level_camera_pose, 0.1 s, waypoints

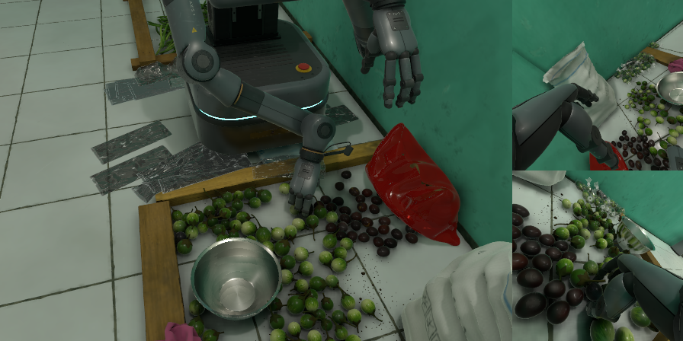R 147 864 736, 1 100 0, -40 0 -92, 22, tips 17 20 123, 26 73 125, 6 44 75, -13 40 67. L 245 434 684, 0 100 0, -28 0 96, 96, tips 17 13 122, 29 -106 123, 6 -107 125, -18 -107 121. Camera 883, 1 70 71, 100 -1 0
R537716434501600500460500408022t500500500i500500500m500500500r500500500 L561609421500600500472500596096t500500500i500500500m500500500r500500500

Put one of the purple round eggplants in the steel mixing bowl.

R537717434500600500461500408022t500499500 L561608421
